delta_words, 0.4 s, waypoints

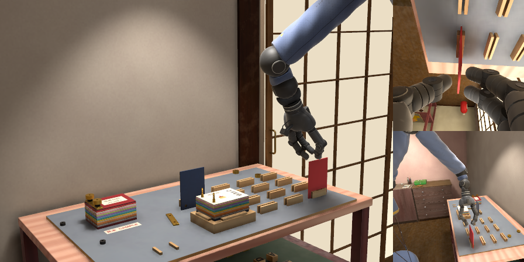R 372 385 1518, 41 87 28, -57 0 82, 18, tips 0 -21 177, 15 19 178, -15 19 178. Base. Camera 552, 0 20 98, 100 2 0

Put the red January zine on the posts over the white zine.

R right 1 down 21 away 3 close 1t500500499i500500500m500500500 B500500500
